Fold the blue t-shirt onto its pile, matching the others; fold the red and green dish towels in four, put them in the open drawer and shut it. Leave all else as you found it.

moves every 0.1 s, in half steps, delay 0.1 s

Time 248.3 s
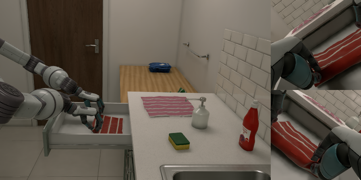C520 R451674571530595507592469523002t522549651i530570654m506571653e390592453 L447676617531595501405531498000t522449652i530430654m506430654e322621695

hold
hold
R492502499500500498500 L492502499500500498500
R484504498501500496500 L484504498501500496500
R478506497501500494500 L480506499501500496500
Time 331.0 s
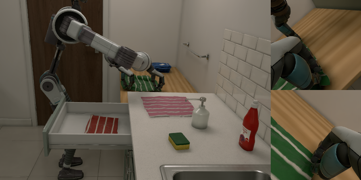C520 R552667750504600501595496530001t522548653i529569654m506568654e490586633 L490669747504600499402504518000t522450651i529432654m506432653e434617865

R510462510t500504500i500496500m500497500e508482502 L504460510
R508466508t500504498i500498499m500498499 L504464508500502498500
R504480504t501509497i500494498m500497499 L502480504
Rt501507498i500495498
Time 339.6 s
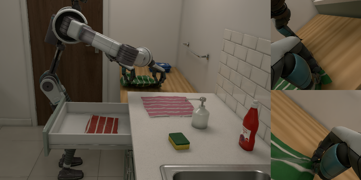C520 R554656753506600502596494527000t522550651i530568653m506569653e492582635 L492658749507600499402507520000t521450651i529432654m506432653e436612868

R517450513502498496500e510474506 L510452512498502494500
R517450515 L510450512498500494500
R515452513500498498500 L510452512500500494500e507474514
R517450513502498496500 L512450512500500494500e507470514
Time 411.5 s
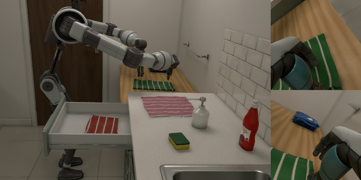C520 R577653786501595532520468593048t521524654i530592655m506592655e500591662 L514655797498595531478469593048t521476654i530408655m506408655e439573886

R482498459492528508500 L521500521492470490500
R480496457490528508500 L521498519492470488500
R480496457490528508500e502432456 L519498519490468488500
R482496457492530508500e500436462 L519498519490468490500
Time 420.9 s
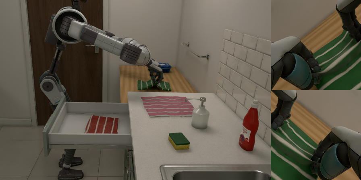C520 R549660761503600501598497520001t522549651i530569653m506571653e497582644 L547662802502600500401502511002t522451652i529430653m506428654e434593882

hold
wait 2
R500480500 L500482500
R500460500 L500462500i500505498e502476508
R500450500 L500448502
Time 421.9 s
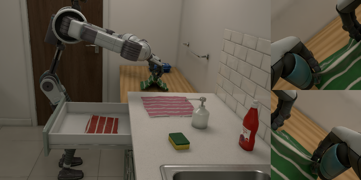C520 R548647761503600501598497520001t522549651i530569653m506571653e497577642 L547649802503600500401503511002t522451652i530431654m506428654e435587884

R500456500e502480496 L498458500
R498460500e502482496 L496460500
R500460500e504480498 L498458500
R500460500 L500458500
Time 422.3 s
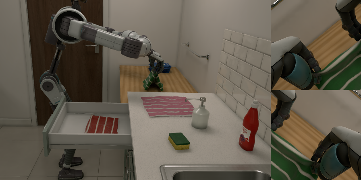C520 R548638761503600501598497520001t522549651i530569653m506571653e498572642 L547640802503600500401503511002t522451652i530431654m506428654e435583885

R498460500 L498462498500500500500
R500458500 L498458500
R498458500500498500500 L498458500
R496460500500498498500 L494460500500498498500e500478506
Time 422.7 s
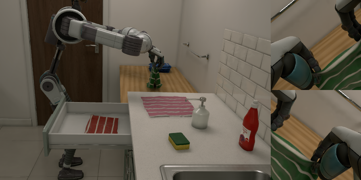C520 R548629761503600501598497520001t522549651i530569653m506571653e499568641 L547631802503600500401503511001t522451652i530431654m506428654e436579886

R494458500 L490460498
R492456500502498498500e500476492 L490458500500498496500
R490458500502498498500e500476492 L490458500
R492458498e500480494 L488458498500500498500
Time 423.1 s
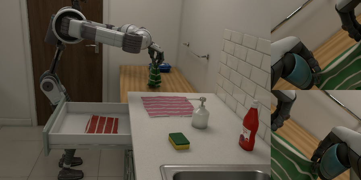C520 R547620761505600501598495522001t522549651i530569653m506571653e499564640 L545622802505600500401505509002t522451652i530431654m506428654e435575888

R492458500500498498500e500482496 L490458498500500498500
R492458500500498496500e500482496 L490458500500498498500
R492458500e500482496 L488460500500498498500
R492458498500500498500e500480496 L488458500500498498500
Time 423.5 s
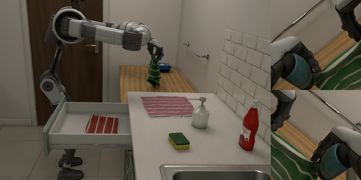C520 R545611761507600502597493523001t522549651i530569653m506571653e499560639 L543613802507600500401507509001t522451652i530431654m506428654e434572889

R492460500500498498500 L490460498
R494476500 L494476498500500498500
hold
hold
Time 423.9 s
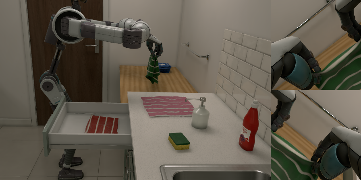C520 R543604761508600502597492523000t522549651i530569653m506571653e499557638 L541607802509600499401509508002t522451652i530431654m506428654e434569890

R502500500
hold
hold
hold
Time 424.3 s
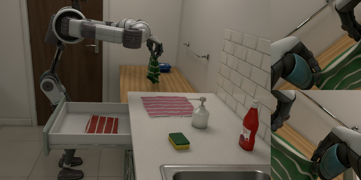C520 R544605761508600502597492523000t522549651i530569653m506571653e499557638 L541607802509600499401509508002t522451652i530431654m506428654e434569890

hold
hold
hold
hold
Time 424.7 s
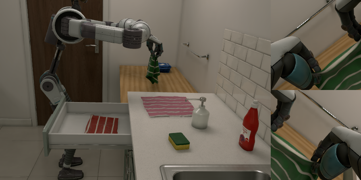C520 R544605761508600502597492523000t522549651i530569653m506571653e498557638 L541607802509600499401509508002t522451652i530431654m506428654e434569890

hold
hold
hold
hold
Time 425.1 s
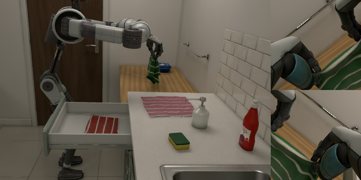C520 R544605761508600502597492523000t522549651i530569653m506571653e498557638 L541607802509600499401509508002t522451652i530431654m506428654e434569890

hold
hold
hold
B496500500
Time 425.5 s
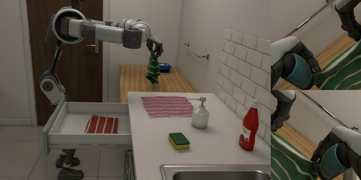C520 R544605761508600502597492523000t522549651i530569653m506571653e499557638 L541607802509600499401509508002t522451652i530431654m506428654e434569890

B488500500
B477499500
R492494498502500498500 B467499500
B457499499
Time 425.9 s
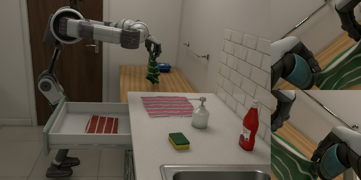C520 R539605759507600502597492523000t522549651i530569653m506571653e494557637 L536608800508600499401508508002t522451652i530431654m506428654e429569889

B449498499
B442498499
B437498500
L498498500 B434498500
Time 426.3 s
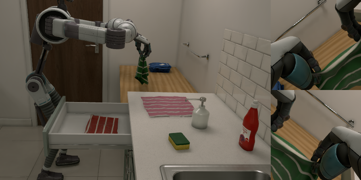C520 R516605752508600502597491523000t522549651i530569653m506571653e474557630 L514607793509600499401509508002t522451652i530431654m506428654e410569883

B432498500
B431498499
B432498499
B435498499
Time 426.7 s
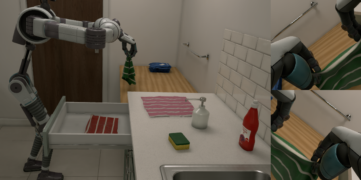C520 R488604744509600502597491523000t522549651i530569653m506571653e446557622 L485607785509600499401509509002t522451652i530431654m506428654e382569875

B439498499
B445498499
B452498500
B460498500
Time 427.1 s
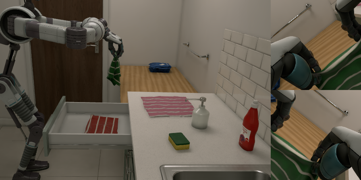C520 R463604736509600502597491523000t522549651i530569653m506571653e420557614 L461606777509600499401509509002t522451652i530431654m506428654e357569867

B470499500
B480500500
B490500500
B497499500
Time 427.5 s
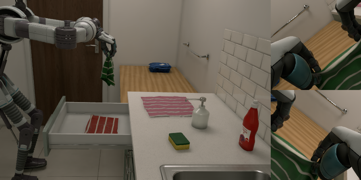C520 R452604732509600502597491523000t522549651i530569653m506571653e407557610 L449606774509600499401509509002t522451652i530431654m506428654e344569863

B500497500
B500495500
B498493500
B496490499
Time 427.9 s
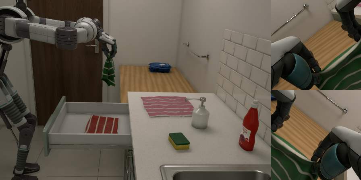C520 R453605731508600502597491523000t522549651i530569653m506571653e407557609 L451607773509600499401509509002t522451652i530431654m506428654e343569862

B495488499
B495486500
B495484500
B495481500
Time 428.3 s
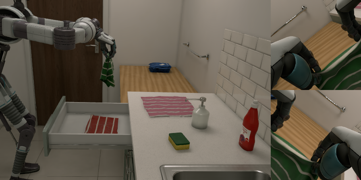C520 R452604725509600502597491523000t522549651i530569653m506571653e406557603 L450607767509600499401509509002t522451652i530431654m506428654e343569857

B495479500
B494477500
B493476499
B492474499
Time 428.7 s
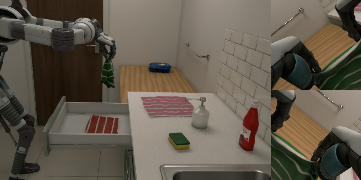C520 R452605716509600502597491523000t522549651i530569653m506571653e406557594 L450607757509600499401509509002t522451652i530431654m506428654e343569848

B491472499
B491470500
B491468500
B491467500
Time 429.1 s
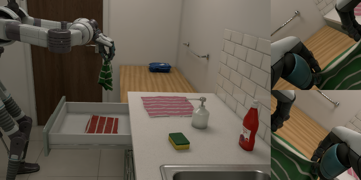C520 R451605703509600502597491522000t522549651i530569653m506571653e405557582 L449607744509600499401509509002t522451652i530431654m506428654e343569835

B490466499
B489464499
B489463499
B489462500
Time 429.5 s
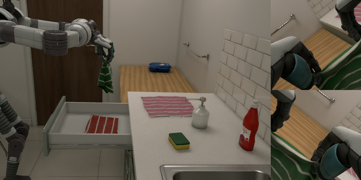C520 R451605687508600502597491522000t522549651i530569653m506571653e404557566 L449607728509600499401509509002t522451652i530431654m506428654e343569820

B489462499
B489461499
B489460499
B488459500
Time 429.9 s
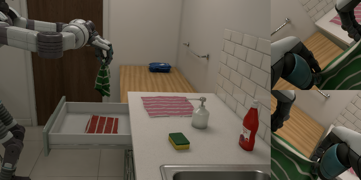C520 R450605669509600502597491522000t522549651i530569653m506571653e404557549 L449607710509600499401509510002t522451652i530431654m506428654e342569803

B488459500
B488459499
B488459499
B488459499
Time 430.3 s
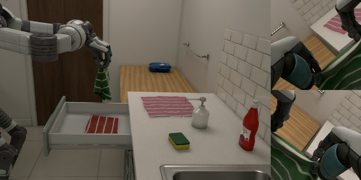C520 R450604650509600502597491522000t522549651i530569653m506571653e403557531 L448607692509600499401509510002t522451652i530431654m506428654e342569784

B488459499
B488459499
B488460500
B488460500
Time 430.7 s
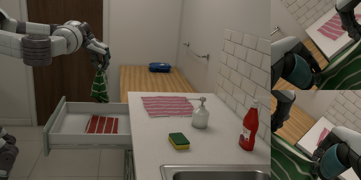C520 R449605632509600502597491522000t522549651i530569653m506571653e402557512 L447607673509600499401509510002t522451652i530431654m506428654e342569766

B489461499
B489462499
B489463499
B490464500
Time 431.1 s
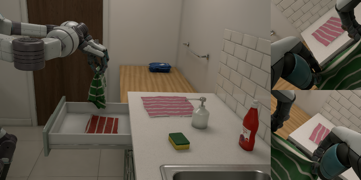C520 R448605614509600502597491521000t522549651i530569653m506571653e401557494 L447607656509600499401509510002t522451652i530431654m506428654e341569748

B490465500
B490467499
B491468499
B491469499
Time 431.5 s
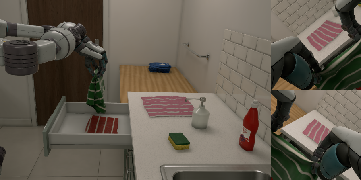C520 R448605599509600502597491521000t522549651i530569653m506571653e400557479 L446607640509600499401509510002t522451652i530431654m506428654e341569733

B492471500
B492473500
B493475500
B493477499
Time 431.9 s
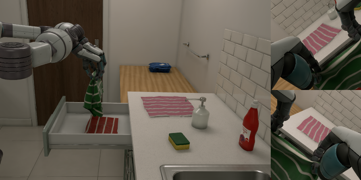C520 R447605586509600502597491521000t522549651i530569653m506571653e399557465 L446607627509600499401509510002t522451652i530431654m506428654e340569720

B494479499
B494481500
B495483500
B496485500
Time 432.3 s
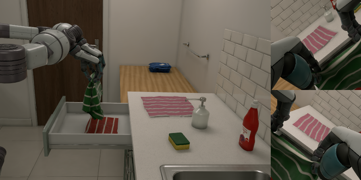C520 R447605576509600502597491521000t522549651i530569653m506571653e399557456 L445607618509600499401509510002t522451652i530431654m506428654e340569710

B496487500
B497489500
B498492499
B498494499
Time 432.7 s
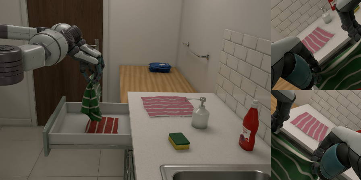C520 R446605571509600502597491521000t522549651i530569653m506571653e398557450 L445607612509600499401509511002t522451652i530431654m506428654e340569704

hold
hold
hold
hold
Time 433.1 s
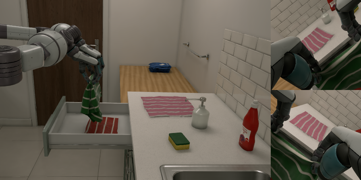C520 R446605570509600502597491521000t522549651i530569653m506571653e398557448 L445607611509600499401509511002t522451652i530431654m506428654e340569702

hold
hold
hold
hold
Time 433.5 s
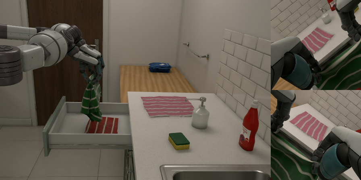C520 R446605570509600502597491521000t522549651i530569653m506571653e398557448 L445607611509600499401509511002t522451652i530431654m506428654e340569702

hold
hold
hold
hold
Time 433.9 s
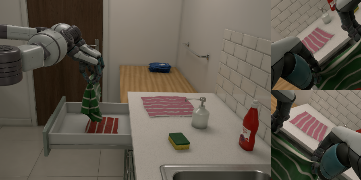C520 R446605570509600502597491521000t522549651i530569653m506571653e398557448 L445607611509600499401509511002t522451652i530431654m506428654e340569702

hold
hold
hold
hold
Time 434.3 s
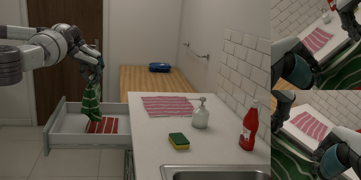C520 R446605570509600502597491521000t522549651i530569653m506571653e398557448 L445607611509600499401509511002t522451652i530431654m506428654e340569702

hold
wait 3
R516506501500500496500 L516506503500500496500
R532512504502500494500 L532512504500500494500
R540518503501500492500 L538516503499498492500
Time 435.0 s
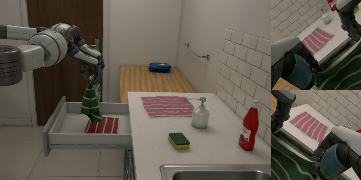C520 R448605570510600502597490521000t522549651i530569653m506571653e398557448 L446607611510599499401510511001t522451652i530431654m506428654e340569702

R540516503501498492500 L540514503499498492500
R538516503501498492500 L538514505499500492500
R536514504503500492500e502506506 L536512504499500490500
R538514503503500490500 L536514506499498490500
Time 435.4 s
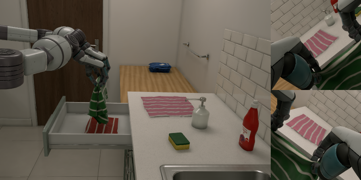C520 R456608571515599503596485522000t522549651i530569653m506571653e398560449 L455610612515599499402515510001t522451652i530431654m506428654e342572700

R538514505501500490500 L538514503497500490500e507510491
R538520503501500492500 L538518503497500492500
R536524502501500492500 L536522504499500492500
R536528500501500492500 L536528502499500492500
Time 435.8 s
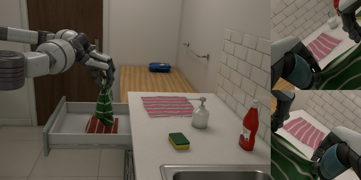C520 R465611572521598505595479521000t522549651i530569653m506571653e399562451 L463613613521598498403521510001t522451652i530431654m506428654e344575698

R536526502501500492500 L536526502499500492500
R538524499503500492500 L536526502499500492500
R536524500504500494500e500512506 L536524504499500492500
R536526502502500494500e503510508 L536526502499500492500
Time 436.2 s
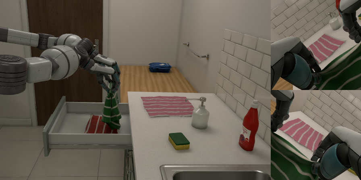C520 R473617572526596506594473521000t522549651i530569653m506571653e399566452 L471619613526597497404526510001t522451652i530431654m506428654e346579695

R534524502501500492500e503512510 L536526502499500492500
R530530502501500492500 L532528502499500492500
R528526500501500492500 L528524502499500490500
R524526500501500492500 L524526502499498490500e503518490
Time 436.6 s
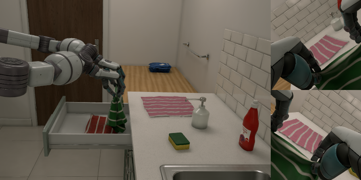C520 R481623573530595507593469520000t522549651i530569653m506571653e400569454 L479625614531595497405531510001t522451652i530431654m506428654e348583691

R524526498501500490500 L524528502499498492500
R526526500503500490500 L526524500499500492500
R524526500503500492500 L524524500499500492500
R514518501 L514518501500500494500
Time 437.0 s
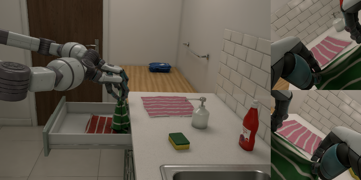C520 R486628573536593508591463520000t522549651i530569654m506571653e400574456 L485630614536593497407536509001t522451652i530431654m506428654e349587689

hold
R500498500
L498498500
hold
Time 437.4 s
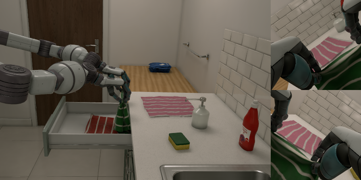C520 R489630573538592509590461520000t522549651i530569654m506571653e399575456 L487632614539592496408539509001t522451652i530431654m506428654e349589688

hold
L502500500
L502500500
hold
